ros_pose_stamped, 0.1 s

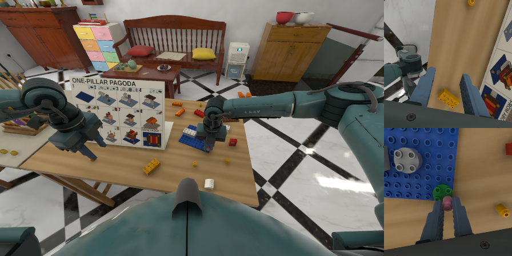R 441 -84 39, 0 1 -100, -16 -99 -1, 14. L 361 308 147, 1 0 -100, 98 -21 1, 39. Base. Head -1 46. Camera 110 -2 505, 69 -2 -72, -3 -100 0
right_pose: {position: {x: 0.4412, y: -0.0843, z: 0.0387}, orientation: {x: -0.997, y: 0.081, z: 0.001, w: 0.003}}
right_gripper: {position: 0.0145}
left_pose: {position: {x: 0.3615, y: 0.3081, z: 0.1467}, orientation: {x: 0.776, y: 0.630, z: 0.005, w: 0.002}}
left_gripper: {position: 0.0386}
base: {forward: 0.0000, left: 0.0000, turn_left: 0.000}
head: {pan: -0.026, tilt: 0.804}

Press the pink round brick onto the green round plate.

right_pose: {position: {x: 0.4432, y: -0.0844, z: 0.0347}, orientation: {x: -0.997, y: 0.081, z: 0.000, w: 0.002}}
right_gripper: {position: 0.0000}
left_pose: {position: {x: 0.3615, y: 0.3081, z: 0.1467}, orientation: {x: 0.777, y: 0.630, z: 0.005, w: 0.001}}
base: {forward: -0.0001, left: 0.0000, turn_left: 0.000}
